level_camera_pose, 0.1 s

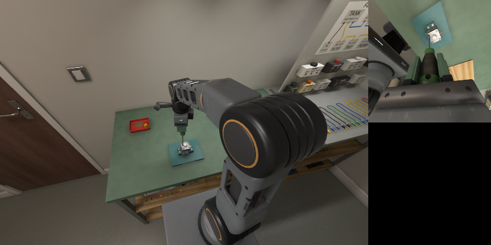R -10 464 411, 1 100 0, 3 0 100, 31. Base. Head -15 47. Camera 714, 0 73 68, 100 0 0
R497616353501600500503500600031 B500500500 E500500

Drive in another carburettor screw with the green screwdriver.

R498616352501600500458500591024
